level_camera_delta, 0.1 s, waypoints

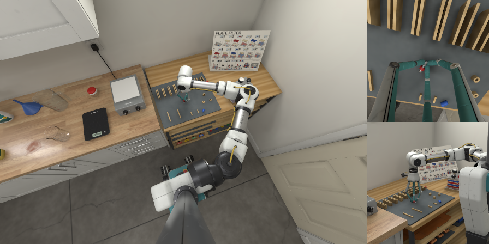R 11 957 564, 0 100 0, 100 0 5, 6, tips 0 -16 200, 7 1 199, -5 1 199. Base. Camera 978, 0 93 36, 100 0 0

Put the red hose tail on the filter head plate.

R509447503500501501497t500514495i497488496m502490497 B500500500
